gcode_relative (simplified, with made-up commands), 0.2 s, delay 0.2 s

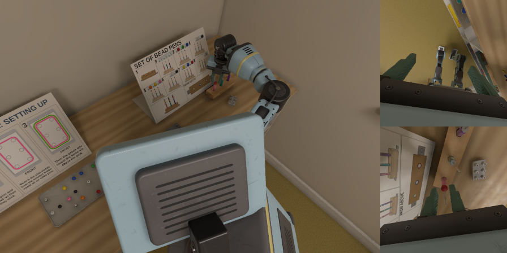R 62 -777 896, 1 0 -100, -97 23 -1, 25. L 339 135 1044, 0 0 -100, 0 -100 0, 110. Base. Camera 217 66 1741, -4 -55 -83, -100 -5 8

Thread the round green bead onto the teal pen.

T1 G91 G1 X24.4 Y21.5 Z13.3 A0.0 B0.0 C1.9 S24.7
